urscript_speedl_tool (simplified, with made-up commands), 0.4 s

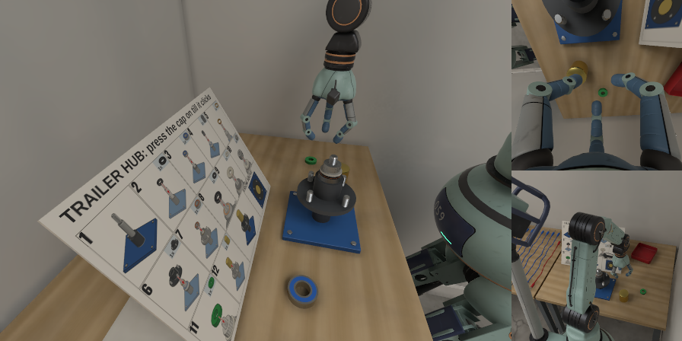R 170 255 539, -1 100 1, -69 -1 72, 50, tips 0 -33 147, 29 16 146, -29 16 147. Base. Camera 418, 0 56 83, 100 -1 0

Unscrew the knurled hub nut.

speedl(in_tool([0.148, -0.132, -0.104, 0.00, 0.01, 0.43]), a=5)
rq_move(169)
set_thumb([0.000, 0.003, 0.000])
set_index([-0.002, -0.001, 0.000])
set_middle([0.002, -0.001, 0.000])
set_base([0.000, 0.000, 0.000])
